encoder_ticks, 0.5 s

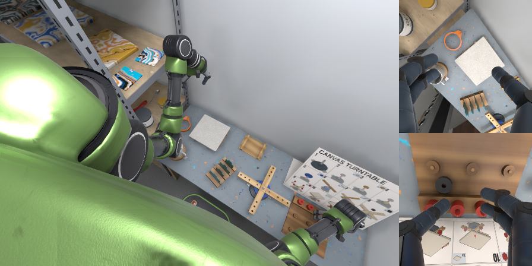R joints 33 -2 90 -29 -65 -125, 399 -479 84, -1 7 -100, -15 99 7, 41, tips 0 -30 145, 12 29 147, -12 28 147. L joints 20 20 120 31 -110 129, 545 351 410, 11 17 -98, 71 -71 -4, 74, tips 0 46 145, 12 -45 147, -12 -45 147. Torso joints 843. Base. Camera 88 34 979, 39 25 -89, 53 -85 0
2428,2030,3072,1721,1308,624,41,0,-30,145,12,29,147,-12,28,147,2276,2275,3415,2403,798,3519,74,0,46,145,12,-45,147,-12,-45,147,843,0,0,2048

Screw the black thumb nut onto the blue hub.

2494,2071,3010,1750,1364,554,41,0,-29,145,12,29,147,-12,28,147,2277,2274,3415,2403,798,3519,74,0,46,146,12,-45,147,-12,-45,147,843,0,0,2048
